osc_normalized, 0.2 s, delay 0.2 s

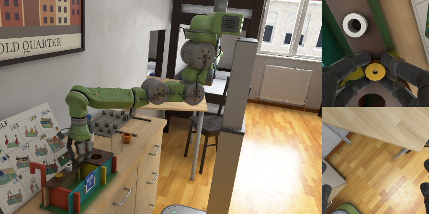R 161 -721 225, 34 -28 -90, -71 -71 -5, 126, tips 18 -74 147, 18 74 147, -18 74 147, -18 -74 147. L 447 527 114, 0 -1 -100, 90 -43 0, 13, tips 18 14 147, 18 -14 147, -18 -15 147, -18 15 147. Base. Camera -92 1393 686, 24 -92 -32, -96 -28 9

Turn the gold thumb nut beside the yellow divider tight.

[0.000, 0.000, 0.000, 0.000, 0.000, 0.000, -1.00, 0.000, 0.000, 0.000, 0.000, 0.000, 0.000, 0.000, 0.000, 0.000, 0.000, 0.000, 0.000, 0.000, 0.000, 0.000, 0.000, 0.000, 0.000, 1.00, 0.000, -0.013, 0.001, 0.000, 0.011, 0.001, 0.000, 0.012, 0.000, 0.000, -0.012, 0.001, 0.000, 0.000, 0.000]
